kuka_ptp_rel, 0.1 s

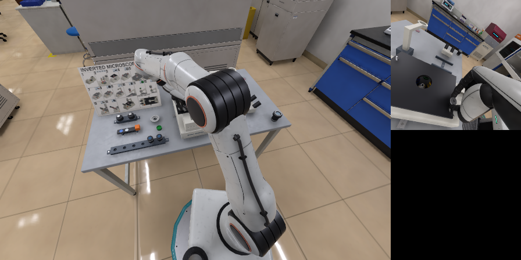R joints -40 31 78 -67 115 92, 566 267 889, 0 0 -100, 8 -100 0, 9, tips 17 44 177, 26 85 179, 9 64 98, -14 59 88, -31 58 80. Torso joints 377. Base. Camera 15 164 1434, 59 5 -80, 9 -100 0

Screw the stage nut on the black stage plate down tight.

GRIP(0.0)
SET_thumb({thumb_x -0.4, thumb_y -5.9, thumb_z 1.2})
SET_index({index_x -1.1, index_y 5.8, index_z 0.6})
